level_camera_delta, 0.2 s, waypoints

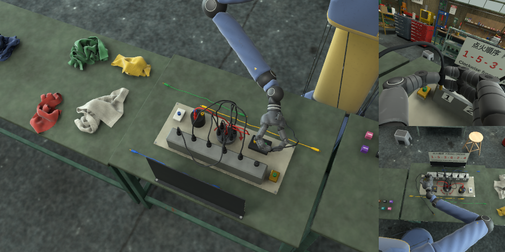R 213 1579 696, -14 28 -95, -97 -22 8, 7, tips 0 -15 158, 15 13 160, -15 14 160. Base. Camera 2623, -8 88 47, 100 9 0

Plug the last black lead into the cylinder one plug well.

R451516474472505483493t500508496i500492496m500493496 B500500500
